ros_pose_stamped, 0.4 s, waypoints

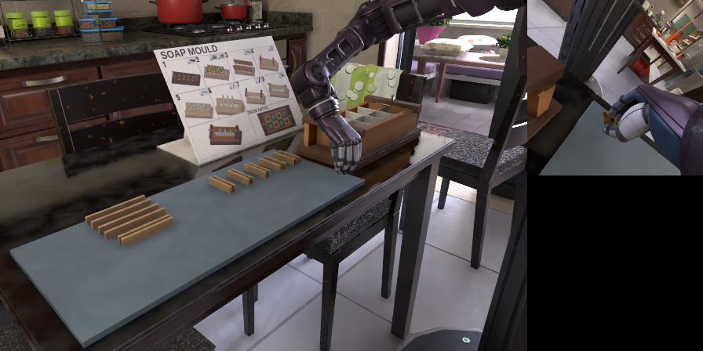R 312 -265 807, 1 -2 -100, -47 88 -2, 12, tips 13 26 104, 18 52 105, 3 50 106, -11 45 103, -23 47 92. Base. Camera 719 471 1166, -27 -87 -42, -96 30 -1
pose: {position: {x: 0.3122, y: -0.2648, z: 0.8069}, orientation: {x: -0.241, y: 0.970, z: -0.008, w: 0.001}}
gripper: {position: 0.0120}
thumb: {thumb_x: 0.0131, thumb_y: 0.0261, thumb_z: 0.1043}
index: {index_x: 0.0180, index_y: 0.0517, index_z: 0.1052}
middle: {middle_x: 0.0033, middle_y: 0.0496, middle_z: 0.1058}
ring: {ring_x: -0.0106, ring_y: 0.0448, ring_z: 0.1027}
little: {little_x: -0.0231, little_y: 0.0470, little_z: 0.0921}
base: {forward: 0.0000, left: 0.0000, turn_left: 0.000}

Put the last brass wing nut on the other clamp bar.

pose: {position: {x: 0.2610, y: -0.2841, z: 0.8865}, orientation: {x: -0.123, y: 0.990, z: -0.064, w: 0.002}}
gripper: {position: 0.0000}
thumb: {thumb_x: 0.0131, thumb_y: 0.0331, thumb_z: 0.1023}
index: {index_x: 0.0170, index_y: 0.0476, index_z: 0.1042}
middle: {middle_x: 0.0033, middle_y: 0.0456, middle_z: 0.1038}
ring: {ring_x: -0.0106, ring_y: 0.0447, ring_z: 0.1026}
little: {little_x: -0.0231, little_y: 0.0460, little_z: 0.0921}
base: {forward: 0.0000, left: -0.0001, turn_left: 0.000}
